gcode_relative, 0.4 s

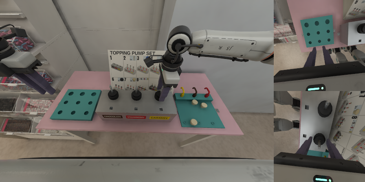R 425 -122 137, 0 0 -100, 100 -1 0, 63. L 385 384 207, 0 0 -100, -3 -100 0, 28. Base. Head 0 52. Camera 145 0 514, 61 0 -79, 0 -100 0

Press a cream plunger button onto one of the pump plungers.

T1 G91 G1 X0.2 Y-0.1 Z28.4 A0.0 B0.0 C0.0 S51.3
